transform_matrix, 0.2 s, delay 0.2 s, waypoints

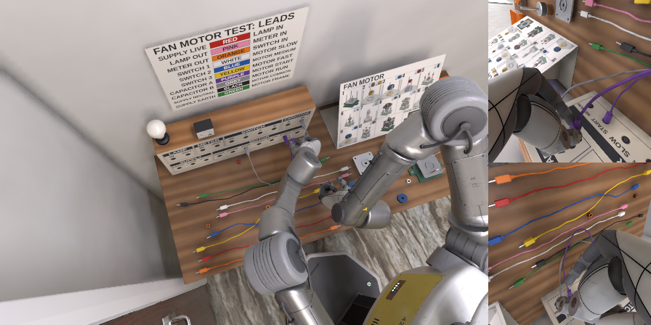R 431 -223 211, 40 -76 -52, 40 65 -64, 9, tips 16 33 134, 17 69 136, 7 47 80, -11 43 71. L 621 -264 188, 75 -20 -63, 50 80 33, 0, tips 17 -39 134, 17 -62 135, 7 -49 67, -11 -46 60. Base. Camera 480 173 1187, 22 -25 -94, -77 -64 -1
right matrix: -0.823 0.403 0.400 0.431 -0.050 0.651 -0.758 -0.223 -0.565 -0.644 -0.516 0.211; gripper: 0.009; thumb: 0.016 0.033 0.134; index: 0.017 0.069 0.136; middle: 0.007 0.047 0.080; ring: -0.011 0.043 0.071
left matrix: -0.437 0.504 0.745 0.621 0.569 0.796 -0.205 -0.264 -0.697 0.334 -0.635 0.188; gripper: 0.000; thumb: 0.017 -0.039 0.134; index: 0.017 -0.062 0.135; middle: 0.007 -0.049 0.067; ring: -0.011 -0.046 0.060
base: 0.000 0.000 0.000

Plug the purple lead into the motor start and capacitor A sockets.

right matrix: -0.824 0.399 0.402 0.432 -0.055 0.650 -0.758 -0.223 -0.564 -0.647 -0.514 0.211; index: 0.017 0.069 0.135; ring: -0.011 0.043 0.070
left matrix: -0.440 0.501 0.745 0.647 0.557 0.803 -0.211 -0.294 -0.704 0.322 -0.633 0.172; thumb: 0.020 -0.067 0.122; index: 0.022 -0.036 0.122; middle: 0.007 -0.048 0.068
base: 0.000 -0.001 0.000
